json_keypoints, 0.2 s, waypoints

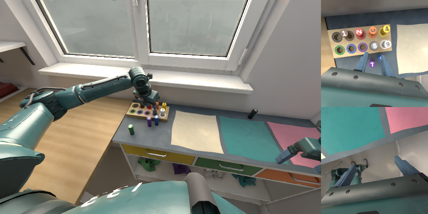R 400 -413 878, 0 0 -100, 0 -100 0, 110. L 535 186 902, 32 -9 -94, -25 -97 1, 35. Base. Head 15 42. Camera 110 22 1303, 72 19 -67, 26 -97 0
{"right": {"points": [399.6, -413.0, 998.1, 399.5, -348.0, 878.1, 399.6, -478.0, 878.1]}, "left": {"points": [496.4, 196.3, 1015.5, 527.6, 158.7, 902.4, 541.7, 212.3, 902.1]}, "base": [0.0, 0.0, 0.000], "head": [0.262, 0.732]}

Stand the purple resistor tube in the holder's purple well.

{"right": {"points": [399.5, -413.0, 997.9, 399.4, -348.1, 877.8, 399.4, -478.1, 877.9]}, "left": {"points": [483.6, 203.3, 1013.5, 509.3, 161.7, 900.4, 530.7, 212.8, 900.1]}}
